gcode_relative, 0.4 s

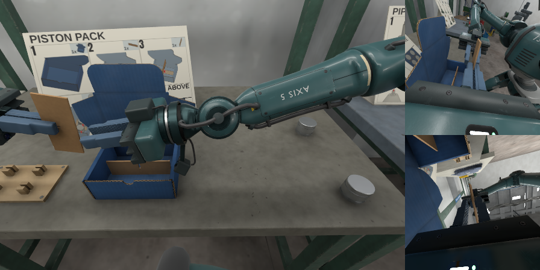R 371 138 991, 11 98 -17, -99 11 0, 20. L 380 201 1013, -12 -98 -18, -99 12 1, 2. Base. Head -7 40. Camera 113 -11 1194, 76 -10 -65, -13 -99 0

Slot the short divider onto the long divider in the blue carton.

T1 G91 G1 X3.8 Y24.6 Z-8.0 A0.5 B0.2 C0.0 S19.7
T2 G91 G1 X0.0 Y0.0 Z0.0 A0.0 B0.0 C0.0 S0.2
